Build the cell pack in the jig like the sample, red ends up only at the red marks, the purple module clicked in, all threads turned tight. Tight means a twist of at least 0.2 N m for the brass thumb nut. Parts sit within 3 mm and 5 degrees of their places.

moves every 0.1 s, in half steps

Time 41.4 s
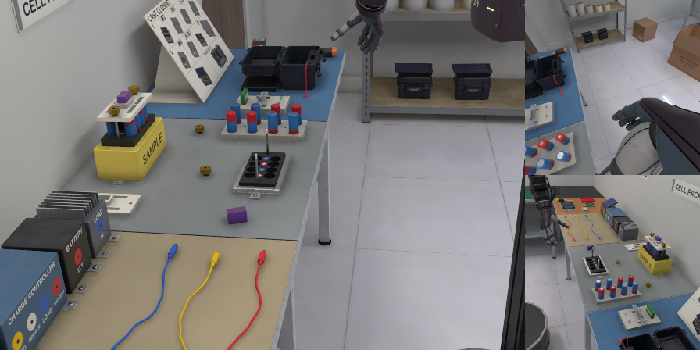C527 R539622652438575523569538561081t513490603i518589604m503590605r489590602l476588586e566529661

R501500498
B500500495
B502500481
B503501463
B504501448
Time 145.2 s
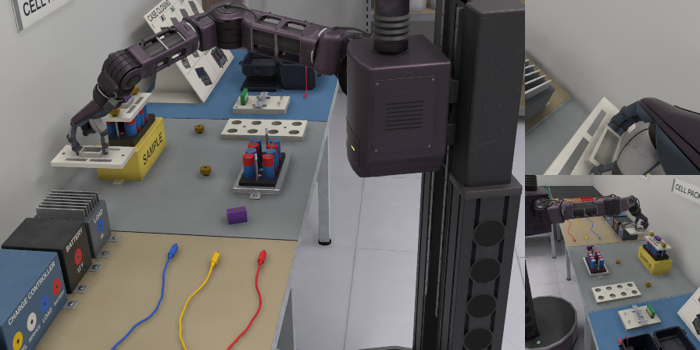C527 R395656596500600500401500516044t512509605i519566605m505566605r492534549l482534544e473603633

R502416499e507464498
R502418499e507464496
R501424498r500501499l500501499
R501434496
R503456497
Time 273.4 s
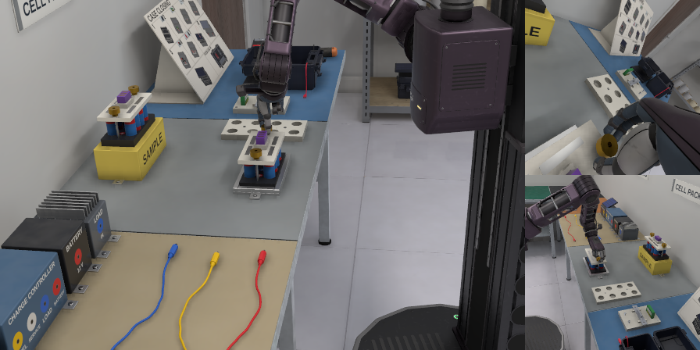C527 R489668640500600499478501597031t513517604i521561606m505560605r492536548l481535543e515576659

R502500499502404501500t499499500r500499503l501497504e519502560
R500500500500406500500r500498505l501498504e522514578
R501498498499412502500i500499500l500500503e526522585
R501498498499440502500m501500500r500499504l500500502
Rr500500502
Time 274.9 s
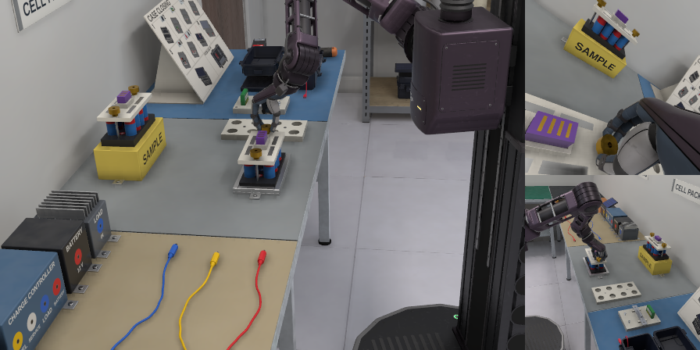C527 R489668640500600500417500556020t512523604i520555606m505555605r492534554l482533549e520579676

R501498498500554500500m500491497l500500498
R502498499500564500500t503520493i498488496r500500498l501500498
R503498497502542501500t503521493r500500498
Rt504521493m500490496r500500498l500500498
Rt505523492i497488496m500489495r500500498l500500498
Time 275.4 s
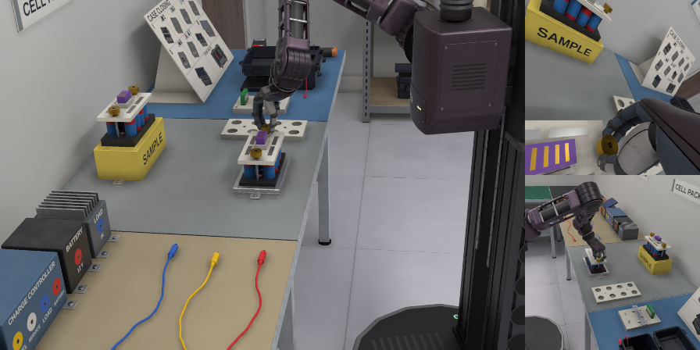C527 R489668640500600500440500580019t511523604i521554605m506555605r492533551l483533546e517580670

R502498499t505525491i497487496m499488495r500500498
R502498499500506500500t506528489i497485495m499487494r500500498l500500498e500494494
R502498499500536500500e495482463
R502498499500564500500i498484494r499501498l500501499e491474434
R502498499500556500500l500501499e494478444
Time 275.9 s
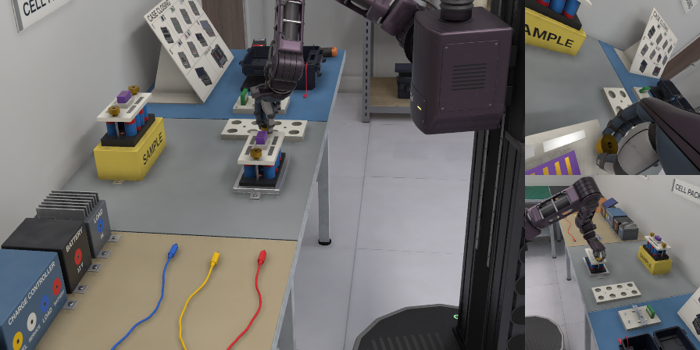C527 R489669640500600500463500593018t512524604i521555605m505555605r492534548l482534544e516577663

R502498499500528500500
R502498499
hold
Rr500501499l500501499
R502498499500514500500
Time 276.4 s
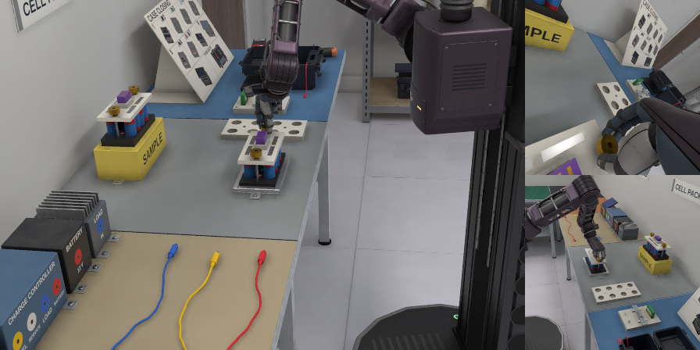C527 R489668640500600500469500595018t511524604i521554605m505555605r491535547l482535543e515576660

R502498499500542500500
R502498499500550500500e492504479
hold
R502498499500510500500t507528488r500501500
hold
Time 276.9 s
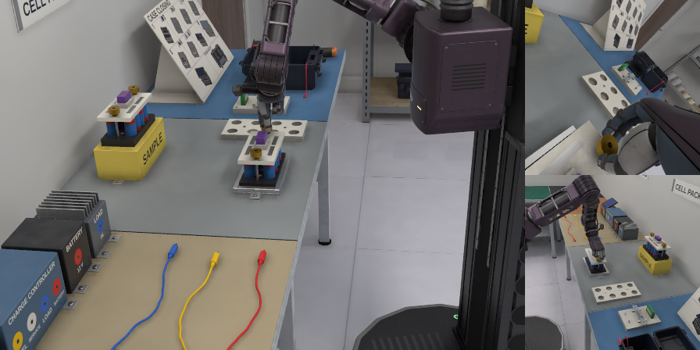C527 R489669640500600500493500600018t511524604i521554605m505555605r492535547l482535542e514577657

hold
R502498499500498500500t506521492i497488496m499490496
R502498499500496500500t502507498i499496499m500496499
R502498499500488500500t500499500i500501500m500501500
R502498499500476500500t500497500i500503500m500503500
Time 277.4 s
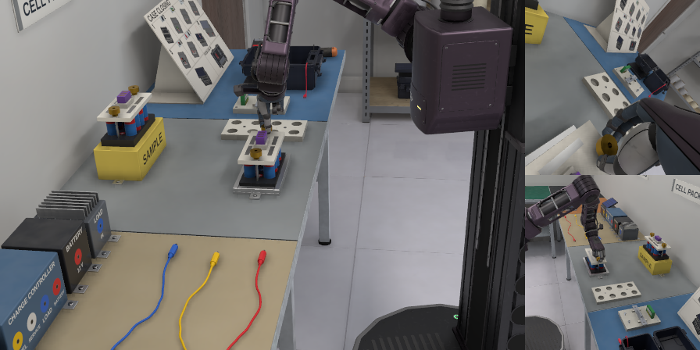C527 R489668640500600500487500599022t511522604i521556605m505556605r492536547l482535542e514577657

R502498499500442500500t500496500i500505500m500505500e511494526
R502498499501406502500t500493500i499508500m500508500r500498502l500499503e517498553
R502498499499384502500t501495500i499506500m500505500r500498505e525510581
R502500499500388500500t501497500i499503500m500502500r500499504l501498505e530522599
R501498498500426500500r500500503l500499502
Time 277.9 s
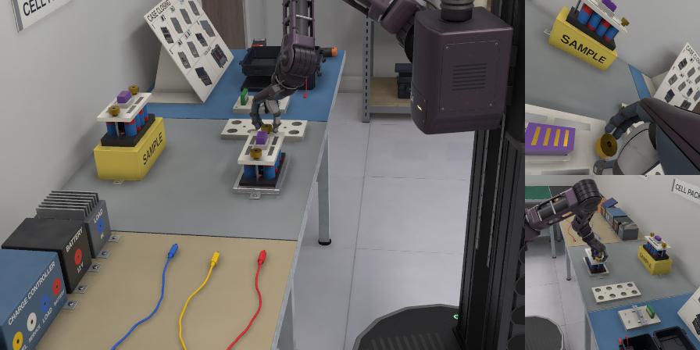C527 R490669640501600500421501561035t512516604i520563605m505563605r492534551l482533546e519578671

R501498496499468502500r500500502l501498503
hold
Rr500500502l501499502
hold
Rt501501500r500500502
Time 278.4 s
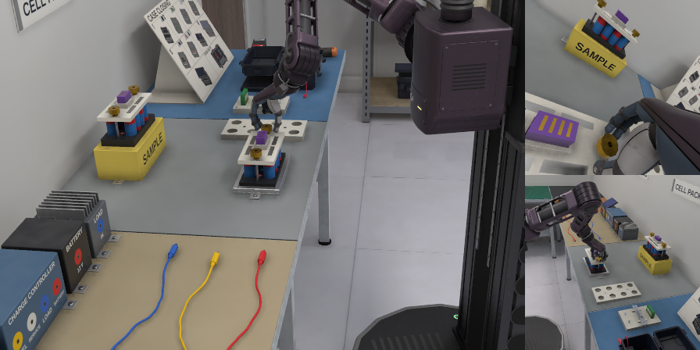C527 R490668640500600499417500556034t512516604i520563605m505562605r492534554l482532549e520579675

R500500500r500500502l500501501
R500500500
R500500500
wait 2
Rt500511500i500488500m500488500
hold
Rt500502500i500497500m500499500
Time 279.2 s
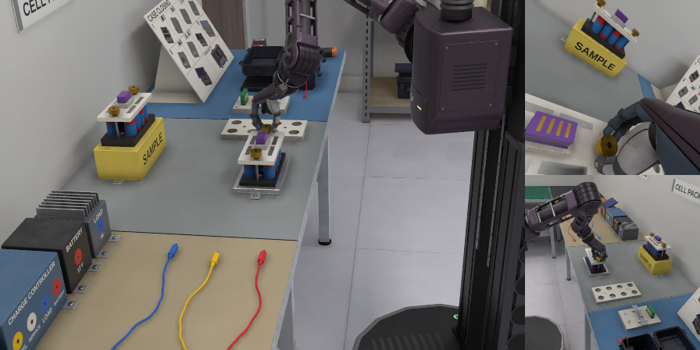C527 R489669640500600499417500556022t513521605i521556606m505556606r492534555l482533550e520579676

Rt501511497i499497498m500498498r500500499l500500499
Rt502522492i498492496m500492495r500500497l500500498
Rt503528488i498487495m499488494
R500498500502520501500t503526490l501500498
R500498500500554500500t502527489i498486495m499487495r500500498l501501498
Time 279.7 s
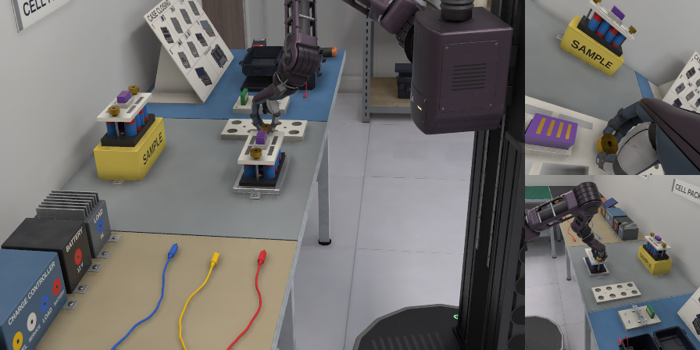C527 R489669640500600500422500563019t513524604i521556605m504555604r492534553l482533547e520579675

R501498498500564500500t502526490r500500498
R501498498500540500500m500488496r500500498l500500498
Rt506526489i497487496r500500498l500500498
R504498501
Rt508526489r500500498l500500498
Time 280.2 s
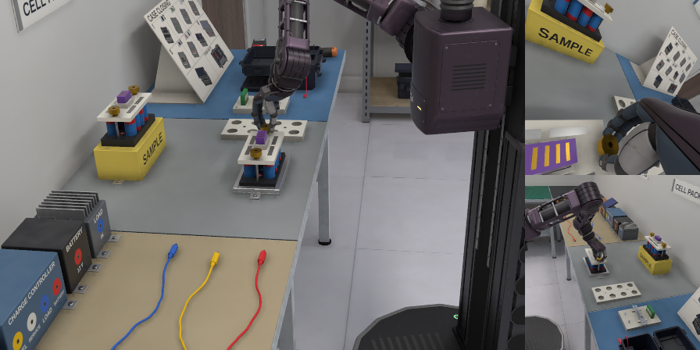C527 R489669640500600499439500579018t509524604i520555605m504555605r492534550l482534545e517580670

R504498501502508501500
R504498501501538498500e493484460
R504498499501566498500t508526489r500501499l500501499e490472430
R502498499500556500500
hold
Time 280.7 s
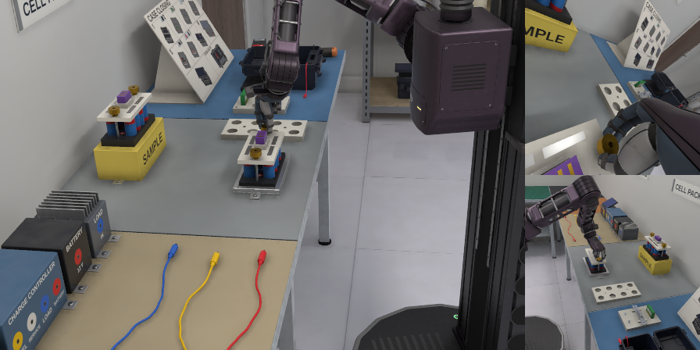C527 R489669640500600500467500595018t511524604i520555605m504556605r492535548l482534543e515577661

R504498501500506500500
Ri498486495r499501499l500501500
hold
R502498501500516500500e497498489
R502498501500542500500
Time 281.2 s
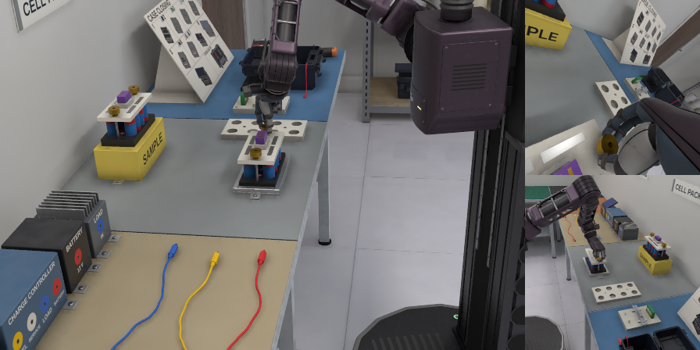C527 R489669640500600499474501597018t510524604i521554605m504555605r491535547l482535543e515577660

R502498499502550501500e492502472
hold
R504498499500512500500t510527489r500501500
hold
hold
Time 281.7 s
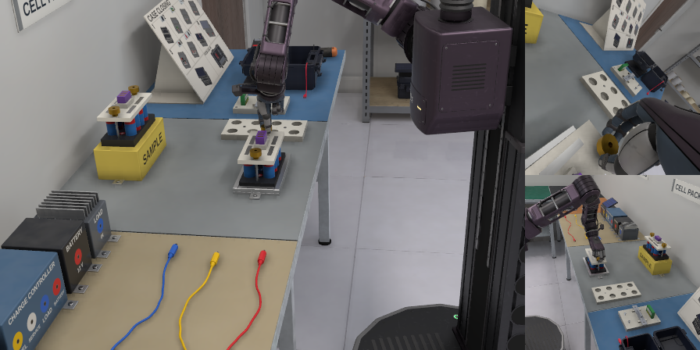C527 R489669640500600500493500600018t510524604i521554605m504555605r491536547l482535543e514577657

R504498499500498500500t508521493i497490497m500490496
R504498499500494500500t503507498i499497499m500496499
R504498499500488500500t500499500i500501500m500501500
R502498499500478500500t500497500i500503500m500503500
R502500501500452500500t500496500i500505500m500505500
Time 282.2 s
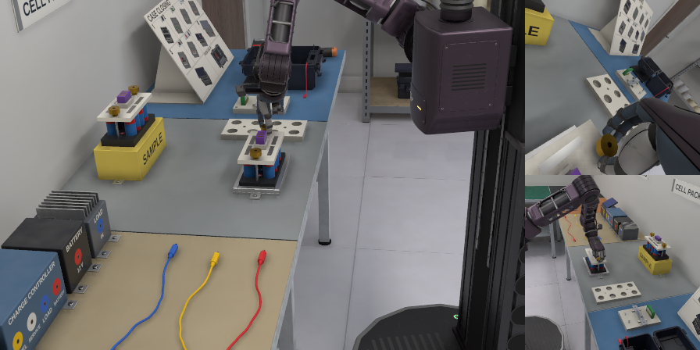C527 R489669640500600500482500598023t510521604i521557605m505557605r491536547l482535543e515577658

R502500501500426500500t501493500i499507500m500508500r500498503l501498502e513498540
R502498499500412500500t503493500i499505500m500504500r500500503l500499502e517504560
R501498498499416502500t503496500r500499504l500498504e519512568
R501498496499444502500t502499500
R501498496500474500500m501500500
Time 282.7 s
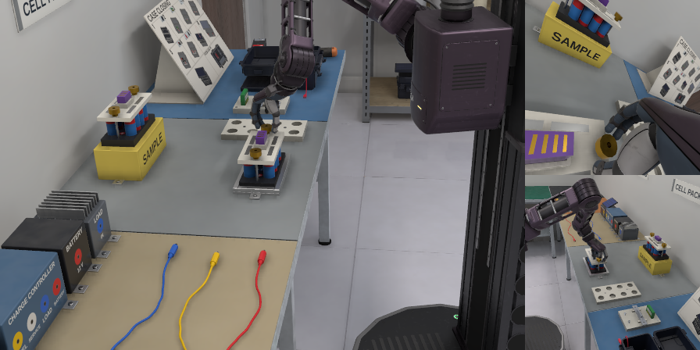C527 R489669641500600499430500571035t512515604i520562605m505562605r491535552l482533547e518577670

Rr500500502l501500501
Rl501500501
Rl501500501
Rt500511500i500489500m500489500r500499503l500500503
Rl500500502
Rt500511500m500490500
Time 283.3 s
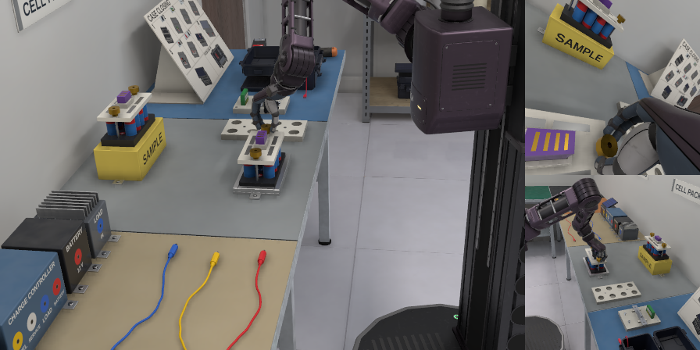C527 R489668640500600500429501570022t512522604i521556605m506556606r491534555l482533550e519577670

Rt501505499i499499499m500498498
Rt502516495i498494498m499494496r500500498l500500498
Rt503526489i497489495m499489493l501500498
R501500498502522501500t503526489i498488495m499488494r500500497
R500500500500560500500t503527489i498485495m500485494l501501498
R502498501500570500500m500486495r500500498e483502459
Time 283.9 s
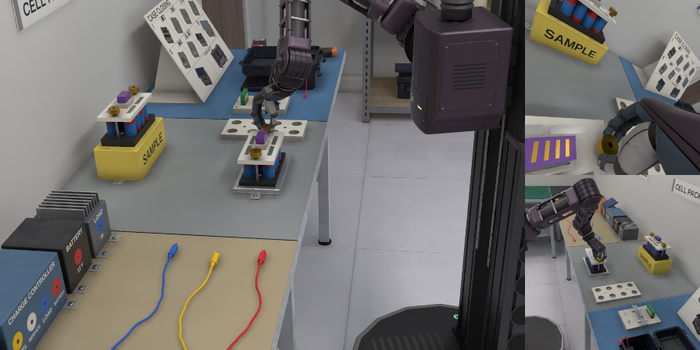C527 R489669640500600500441500581019t510524604i520555604m505555604r492534553l482533548e517578667

R502498499500544500500t506527489i498487496r500500498l500500498
Rt509527489m498485494r500500498l500500498
hold
Rt512527489m498484493r500500498l500500498
R504498501500508500500
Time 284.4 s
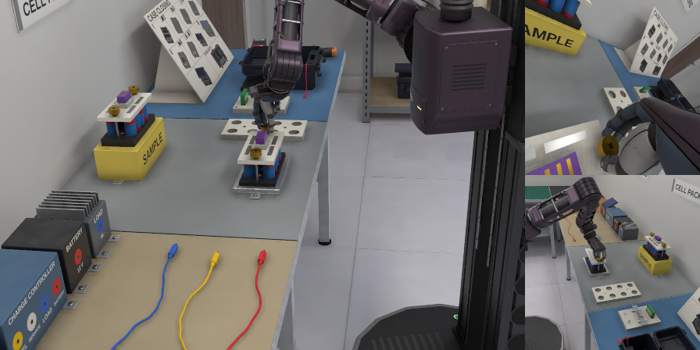C527 R489669640500600500458500591018t507524603i521553604m505556605r492534551l482534545e516578664

R506498502500542500500e495492469
R504498501500572500500m500485494r500501498l500501499
R502498499502562501500
R501500498500530500500t512528488i496486495m501489495l500501499
hold
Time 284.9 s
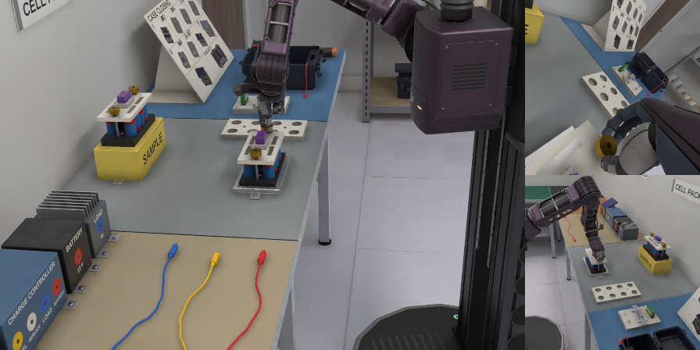C527 R489669641500600500493500600017t506524603i521554605m505553604r492535548l482534543e514578659

hold
Rt508515496i499493498m499494498
Rt499500500i501500500m499500500
Rt500498500i501502500m499502500
Rt500496500i500504500m500504500
Rt503492500i500508500m500507500r500500502l500500501
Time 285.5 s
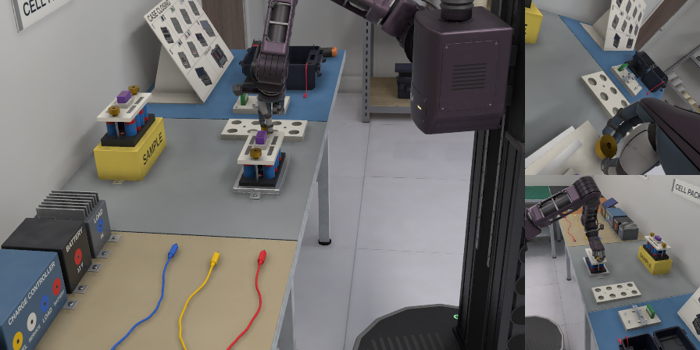C527 R489668641500600500493500600022t505522603i521556605m505556605r492535548l482535543e514578659

Rt506492500i499508500m500508500r500498503l501498502
Rt506495500i499504500m500505500r500499505l500499504
Rt504499501r500500503l500499503
R501488498t502501501r500500502e507486492
R501468498r500500502l500500501e517470491
